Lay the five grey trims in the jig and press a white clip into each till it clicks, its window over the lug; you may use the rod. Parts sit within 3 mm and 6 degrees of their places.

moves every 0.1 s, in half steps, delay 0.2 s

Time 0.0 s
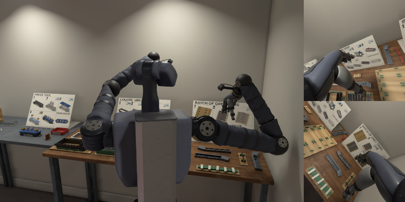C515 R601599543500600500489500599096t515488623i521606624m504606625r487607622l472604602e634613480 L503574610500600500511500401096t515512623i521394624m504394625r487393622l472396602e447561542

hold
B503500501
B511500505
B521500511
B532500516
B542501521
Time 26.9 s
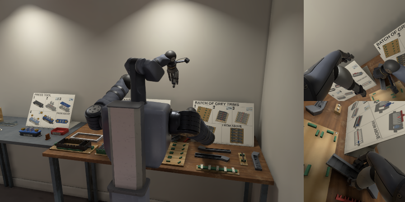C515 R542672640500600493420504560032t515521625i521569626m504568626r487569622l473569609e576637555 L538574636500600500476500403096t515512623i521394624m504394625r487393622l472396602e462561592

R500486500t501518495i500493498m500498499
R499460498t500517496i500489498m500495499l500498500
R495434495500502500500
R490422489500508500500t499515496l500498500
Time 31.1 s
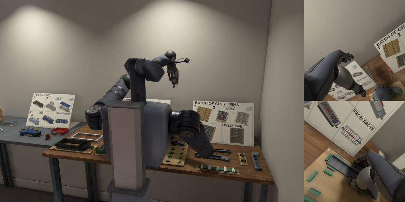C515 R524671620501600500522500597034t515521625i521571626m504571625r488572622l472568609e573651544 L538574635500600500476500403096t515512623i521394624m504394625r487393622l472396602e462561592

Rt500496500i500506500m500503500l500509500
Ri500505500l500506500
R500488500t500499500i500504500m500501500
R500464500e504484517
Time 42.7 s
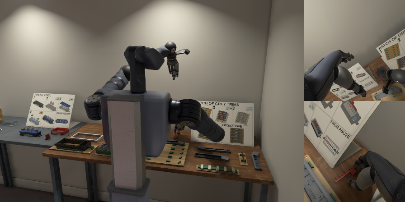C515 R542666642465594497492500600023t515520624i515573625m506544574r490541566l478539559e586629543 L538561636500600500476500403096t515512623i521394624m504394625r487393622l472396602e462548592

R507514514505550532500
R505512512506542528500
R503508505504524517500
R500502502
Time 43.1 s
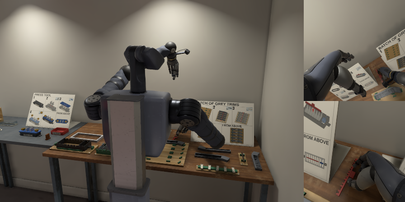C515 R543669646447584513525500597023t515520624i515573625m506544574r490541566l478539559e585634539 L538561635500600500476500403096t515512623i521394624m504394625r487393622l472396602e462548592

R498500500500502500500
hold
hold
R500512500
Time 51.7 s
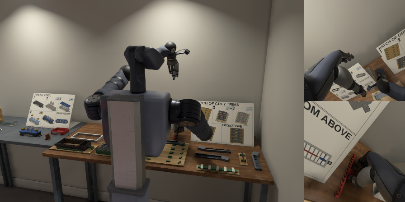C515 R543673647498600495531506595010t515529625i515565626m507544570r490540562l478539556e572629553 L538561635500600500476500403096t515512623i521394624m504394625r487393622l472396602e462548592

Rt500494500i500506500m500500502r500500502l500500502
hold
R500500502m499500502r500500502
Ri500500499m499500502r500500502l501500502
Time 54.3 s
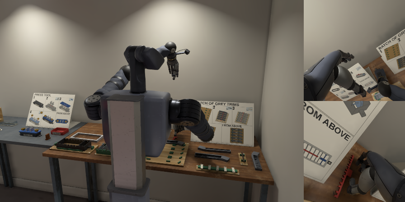C515 R543671646500600500531500595026t516518607i516575608m506544574r490540566l479539560e573629552 L538561636500600500476500403096t515512623i521394624m504394625r487393622l472396602e462548592

Rt500499500i500499499m500499500r499500500l499500500
Rt500503500i500496499m500500499r500500499l500500499
Rt501500501i500500501m500500501r500500501l500500501
Rt500501500i500497500m500500499r500501500l501500500
Ri500501501m500500501r500500501
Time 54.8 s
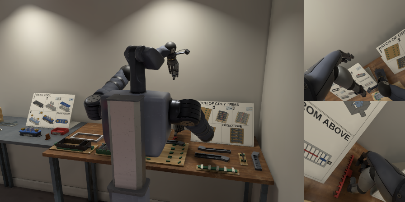C515 R543671646500600500531500595020t517522606i517571607m506544574r490540566l479539560e573629552 L538561636500600500476500403096t515512623i521394624m504394625r487393622l472396602e462548592

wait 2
R500510500e504498499
R502522500502498500500
R504526501
R502524500
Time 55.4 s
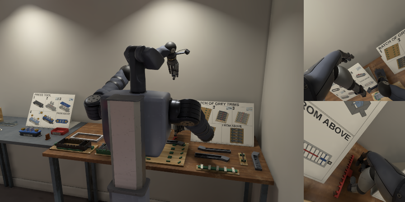C515 R543672647500600500531500595020t516522606i517572608m506544574r490540566l479539559e574630552 L538561636500600500476500403096t515512623i521394624m504394625r487393622l472396602e462548592

R500520500
R500520500
hold
R498504500
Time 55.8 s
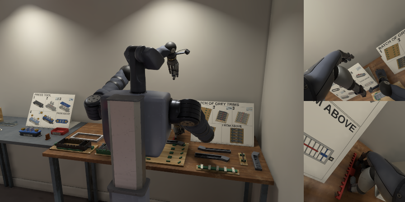C515 R543677647500600500531499595020t516522606i517572608m506544574r490540566l479539559e573631551 L538561636500600500476500403096t515512623i521394624m504394625r487393622l472396602e462548592

hold
hold
Rt501504500i500496500
Rt501512500i501488500
Ri501488500
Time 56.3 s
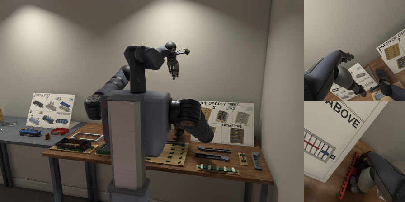C515 R543678647500600501531499595020t516522606i517572608m506544574r490540566l479539559e573631551 L538561635500600500476500403096t515512623i521394624m504394625r487393622l472396602e462548592

Ri501495500
Rt500496499i500499499
Rt500498498i501497497m500500497r500500497l500500498
hold
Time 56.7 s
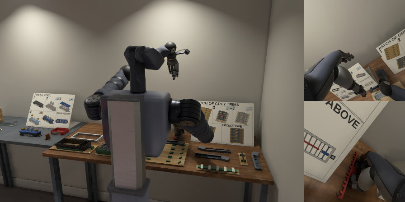C515 R543678647500600501531499595009t517530607i518565609m506544574r490540566l479539559e573631551 L538561635500600500476500403096t515512623i521394624m504394625r487393622l472396602e462548592

Rt501503499i501496499m500500497r500500497l500500497
Ri500497500m500500497r500500497
Rm500500497r500500497l501501498
Rt500503499i500496499m500500497r500500497l501501498
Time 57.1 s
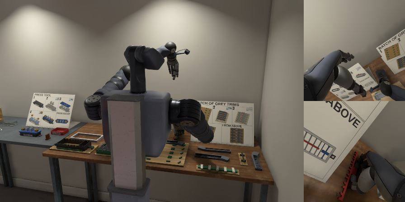C515 R543679647500600501531499595010t517528606i518563607m506544571r490540563l479539557e573631551 L538561636500600500476500403096t515512623i521394624m504394625r487393622l472396602e462548592

Rm500500497r500500497l500501498
R500494500t499502499i501495498m500500497r500501498l500500498
R500486500
R500482500m500501498r499501499l500501498
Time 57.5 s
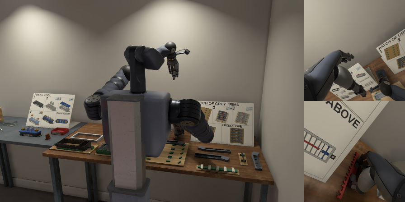C515 R543678647500600501531499595010t518529606i518564608m506544567r490540559l479540554e573631551 L538561636500600500476500403096t515512623i521394624m504394625r487393622l472396602e462548592

R500484500
hold
R500496500r500501499
hold
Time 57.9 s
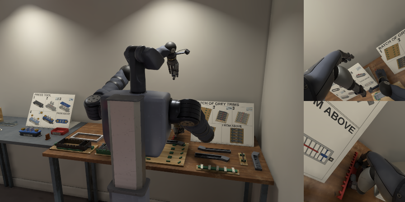C515 R543675647500600501531499595010t518529607i518564608m506545565r490541558l478541552e574630551 L538561635500600500476500403096t515512623i521394624m504394625r487393622l472396602e462548592

hold
R500482500
R500464500
R499454494
R498456483
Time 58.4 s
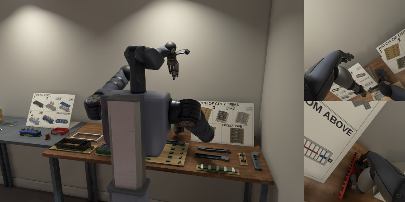C515 R543671647500600501531499595010t518529607i518564608m506545565r490542557l478541552e574629552 L538561636500600500476500403096t515512623i521394624m504394625r487393622l472396602e462548592

R493470459498498500500
R487484433e533510467
R484496418498498500500e535516457
R483498414e531518454
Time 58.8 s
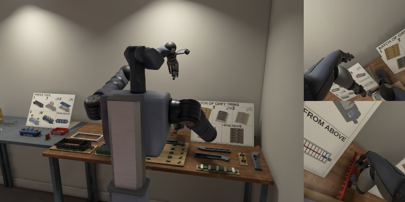C515 R542665641500600500530500595010t518529607i518564608m506545565r490542557l478541552e577629550 L538561636500600500476500403096t515512623i521394624m504394625r487393622l472396602e462548592

R481500413498498500500e527520455
R481502413e525518457
R483502414498498500500
R483502414499496498500
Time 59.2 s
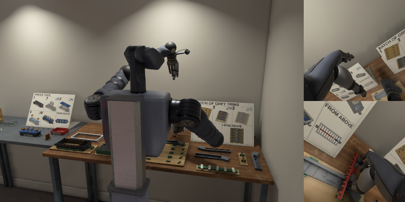C515 R538664620501600500529499596010t518529607i518564608m506545565r490542557l478541552e585634538 L538561636500600500476500403096t515512623i521394624m504394625r487393622l472396602e462548592

R483502414
R481500413498498500500
R483500414498498500500
R483502414e515508462
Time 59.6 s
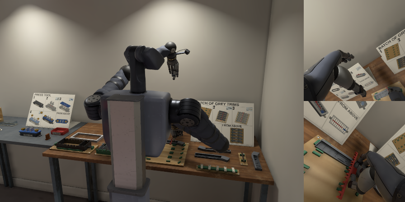C515 R535664602502600500527499596010t518529607i518564608m506545565r490542557l478541552e589637529 L538561635500600500476500403096t515512623i521394624m504394625r487393622l472396602e462548592

R483506418499498498500e513508464
R485512426e508508465
R489524450498498500500e505510468
R496532474e504508476
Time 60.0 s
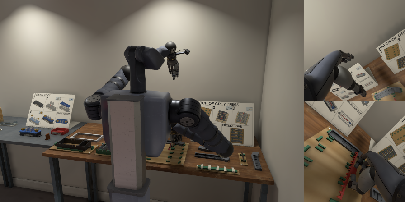C515 R532665586503600500525499597010t518529607i518564608m506545565r490542557l478541552e591638523 L538561635500600500476500403096t515512623i521394624m504394625r487393622l472396602e462548592

R498524491
hold
hold
hold
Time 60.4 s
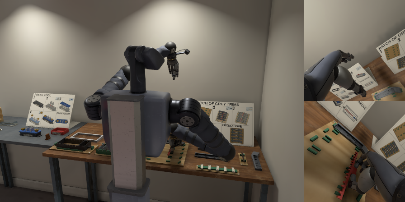C515 R531670581503600500525500597010t518529607i518564608m506545565r490542557l478541552e592640517 L538561636500600500476500403096t515512623i521394624m504394625r487393622l472396602e462548592

hold
R500504500
R502508500500502502500
R502510500501502504500
R500510500
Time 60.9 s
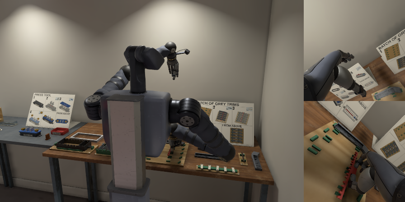C515 R531671581503600499525500597010t518529607i518564608m506545565r490542557l478541552e592640517 L538561636500600500476500403096t515512623i521394624m504394625r487393622l472396602e462548592

hold
hold
hold
Rt500501499i501497499
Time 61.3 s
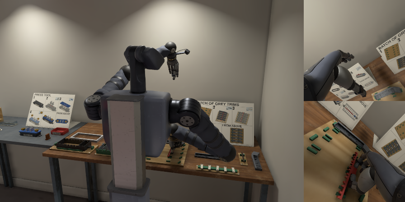C515 R531672581501600500526500597010t518529607i518564608m506545565r490542557l478541552e592640516 L538561636500600500476500403096t515512623i521394624m504394625r487393622l472396602e462548592

Rt500499500i500499500
Rt500498500i500502500
Rt499497501i499503500
Rt499496501i499504500
Rt499493500i499508499m500499502r500500502l500499502
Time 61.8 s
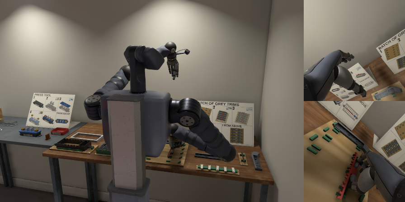C515 R531672581501600500526500597013t517527607i518566608m506545565r490542557l478541552e592640516 L538561635500600500476500403096t515512623i521394624m504394625r487393622l472396602e462548592

Rm500499505
Rt500497499m500500506r500499506l500498505
Rm500500506
Rm500500505r500499505l500500503
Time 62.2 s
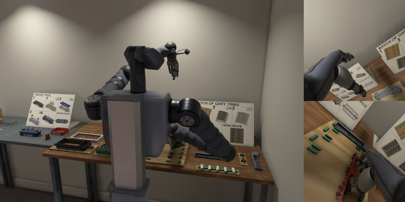C515 R531672581501600500526500597023t516520607i517573607m506544569r490541560l478540554e592640516 L538561636500600500476500403096t515512623i521394624m504394625r487393622l472396602e462548592

Rr500499503l501500502
Rr500500502
Rr500500501l501500502
hold
R500492500l500500501
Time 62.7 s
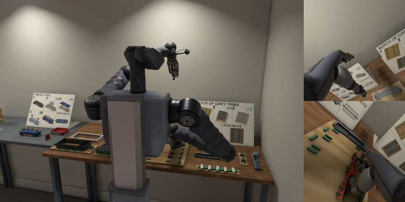C515 R531672581501600500526500597023t517520606i517573607m506544574r490540566l479539559e592640516 L538561636500600500476500403096t515512623i521394624m504394625r487393622l472396602e462548592

R500478500500500502500
R500468500
R500468500
R500476500
R498488500
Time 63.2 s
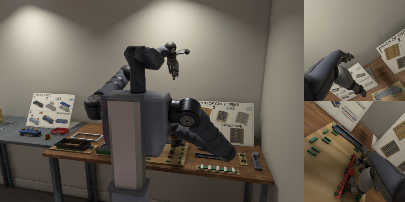C515 R531668581500600500526500597023t517520606i517573607m506544574r490540566l479539559e593640517 L538561636500600500476500403096t515512623i521394624m504394625r487393622l472396602e462548592

hold
hold
hold
Rt500500501i500501502
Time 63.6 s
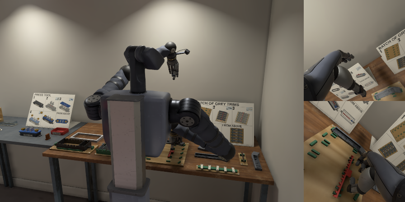C515 R531665581500600500526500597023t517520606i517573607m506544574r490540566l479539559e592640518 L538561636500600500476500403096t515512623i521394624m504394625r487393622l472396602e462548592

Rt501495508i499507510
Rt502485516i498519517
Rt500474515i499525513
Rt498475508i500520506
Rt498484502
Rt498493499i500505499
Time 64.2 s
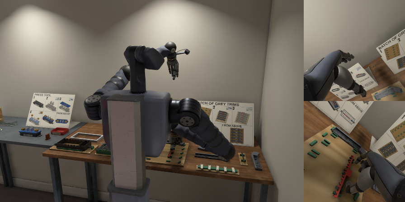C515 R531665581500600500526500597055t518500623i515597624m506544574r490540566l479539559e592640518 L538561636500600500476500403096t515512623i521394624m504394625r487393622l472396602e462548592

Rt499497499
hold
hold
Rt500504501i500499500
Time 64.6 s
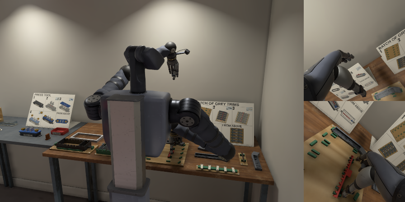C515 R531665581500600500526500597070t515488623i515603625m506544574r490540566l479539559e592640518 L538561636500600500476500403096t515512623i521394624m504394625r487393622l472396602e462548592

Rt500512502i500491501
Rt500515502i500488501
hold
Rt500506500i500497498
Ri500495499
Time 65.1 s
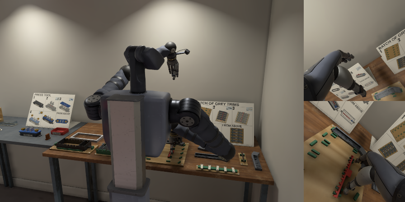C515 R531665581500600500526500597056t515497624i515593627m506544574r490540566l479539559e592640518 L538561636500600500476500403096t515512623i521394624m504394625r487393622l472396602e462548592

Rt500501498i500491500
Rt500508499i500489500
Rt500510500i500489500
Rt500511500i500495500
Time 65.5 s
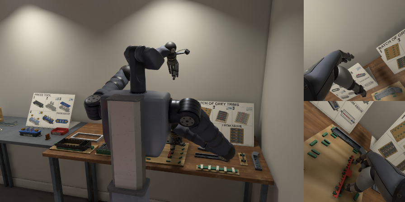C515 R531665581500600500526500597045t515504625i515585626m506544574r490540566l479539559e592640518 L538561636500600500476500403096t515512623i521394624m504394625r487393622l472396602e462548592

Rt500506500i500498500
Ri500494499
Ri500497500
Rt500504500i500498500
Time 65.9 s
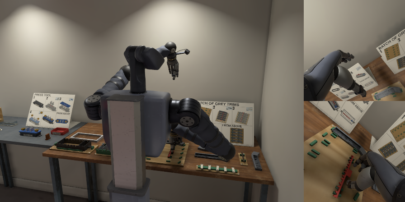C515 R531665581500600500526500597028t515516625i515576626m506544574r490540566l479539559e592640518 L538561636500600500476500403096t515512623i521394624m504394625r487393622l472396602e462548592

Ri500496500
Rt500511498i501489498m500500498r500500498l500500498
Rt500503499i500497499m500500501r500499500l501500500
Rt500499500i500504500m500500501r500500501l500500501
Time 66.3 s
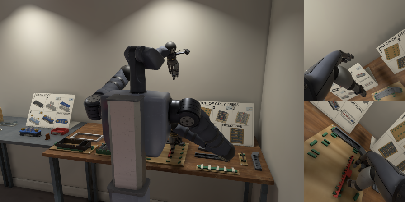C515 R531665581500600500526500597022t515520624i515571625m506544574r490540566l479539559e592640518 L538561636500600500476500403096t515512623i521394624m504394625r487393622l472396602e462548592

Ri499507501r500500501l500500501
hold
hold
R504502499507500524500
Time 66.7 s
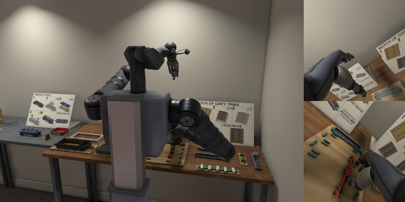C515 R531665581500600500526500597021t515521624i515572625m506544574r490540566l478539560e592640518 L538561636500600500476500403096t515512623i521394624m504394625r487393622l472396602e462548592

R509504498513500548500e557470415
R513502497517500558500
R513502497517500559500
R511504498517500559500
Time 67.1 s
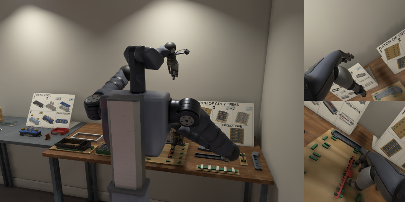C515 R531666581484599504526501597022t515521624i515573625m506544574r490540566l478539559e598637510 L538561636500600500476500403096t515512623i521394624m504394625r487393622l472396602e462548592

R508504500516500555500
R506502499510500535500
hold
hold
